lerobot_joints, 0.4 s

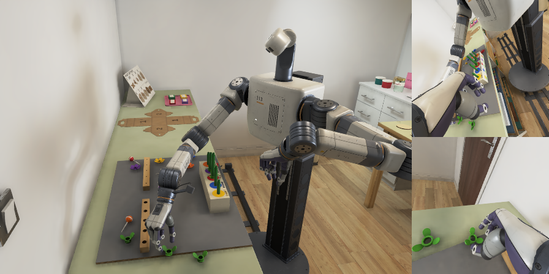R joints 57 0 -56 50 41 -47 29, 705 87 49, -4 29 -96, 95 29 5, 25, tips 15 19 124, 15 74 125, 7 44 74, -10 40 66, -21 39 59. L joints 75 75 -62 115 125 -86 -63, 389 268 276, 1 -1 -100, 25 97 -1, 23, tips 15 -28 125, 24 -66 125, 6 -66 125, -10 -40 66, -21 -39 59. Torso joints 714. Base. Camera 1101 789 806, -57 -71 -41, -78 62 1
{"right_j1.pos": 56.8, "right_j2.pos": -0.3, "right_j3.pos": -55.8, "right_j4.pos": 49.7, "right_j5.pos": 41.3, "right_j6.pos": -47.5, "right_j7.pos": 28.6, "right_grip.pos": 26, "right_thumb_x.pos": 15.3, "right_thumb_y.pos": 19.1, "right_thumb_z.pos": 124.2, "right_index_x.pos": 14.7, "right_index_y.pos": 74.4, "right_index_z.pos": 125.3, "right_middle_x.pos": 6.6, "right_middle_y.pos": 43.6, "right_middle_z.pos": 74.1, "right_ring_x.pos": -9.9, "right_ring_y.pos": 40.0, "right_ring_z.pos": 66.2, "right_little_x.pos": -21.2, "right_little_y.pos": 39.1, "right_little_z.pos": 59.5, "left_j1.pos": 74.7, "left_j2.pos": 75.1, "left_j3.pos": -62.3, "left_j4.pos": 114.9, "left_j5.pos": 125.5, "left_j6.pos": -85.8, "left_j7.pos": -63.0, "left_grip.pos": 24, "left_thumb_x.pos": 14.8, "left_thumb_y.pos": -27.7, "left_thumb_z.pos": 124.5, "left_index_x.pos": 24.1, "left_index_y.pos": -65.6, "left_index_z.pos": 125.3, "left_middle_x.pos": 6.2, "left_middle_y.pos": -66.0, "left_middle_z.pos": 124.9, "left_ring_x.pos": -10.1, "left_ring_y.pos": -39.9, "left_ring_z.pos": 65.9, "left_little_x.pos": -21.3, "left_little_y.pos": -38.7, "left_little_z.pos": 59.4, "t1.pos": 713.8, "forward.pos": 0.0, "left.pos": 0.0, "turn_left.pos": 0.0}

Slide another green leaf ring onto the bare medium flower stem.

{"right_j1.pos": 55.8, "right_j2.pos": -1.5, "right_j3.pos": -55.9, "right_j4.pos": 46.3, "right_j5.pos": 41.4, "right_j6.pos": -44.5, "right_j7.pos": 26.9, "right_grip.pos": 15, "right_thumb_x.pos": 15.3, "right_thumb_y.pos": 26.5, "right_thumb_z.pos": 124.2, "right_index_x.pos": 14.8, "right_index_y.pos": 66.1, "right_index_z.pos": 125.4, "right_middle_x.pos": 6.6, "right_middle_y.pos": 43.7, "right_middle_z.pos": 74.2, "right_ring_x.pos": -10.0, "right_ring_y.pos": 40.1, "right_ring_z.pos": 66.1, "right_little_x.pos": -21.0, "right_little_y.pos": 39.1, "right_little_z.pos": 59.5, "left_j1.pos": 74.7, "left_j2.pos": 75.1, "left_j3.pos": -62.3, "left_j4.pos": 115.0, "left_j5.pos": 125.5, "left_j6.pos": -85.8, "left_j7.pos": -63.0, "left_grip.pos": 24, "left_thumb_x.pos": 14.7, "left_thumb_y.pos": -27.8, "left_thumb_z.pos": 124.5, "left_index_x.pos": 24.1, "left_index_y.pos": -65.6, "left_index_z.pos": 125.3, "left_middle_x.pos": 6.2, "left_middle_y.pos": -66.0, "left_middle_z.pos": 124.9, "left_ring_x.pos": -10.1, "left_ring_y.pos": -39.8, "left_ring_z.pos": 65.9, "left_little_x.pos": -21.0, "left_little_y.pos": -38.7, "left_little_z.pos": 59.4, "t1.pos": 713.8, "forward.pos": 0.0, "left.pos": 0.0, "turn_left.pos": 0.0}
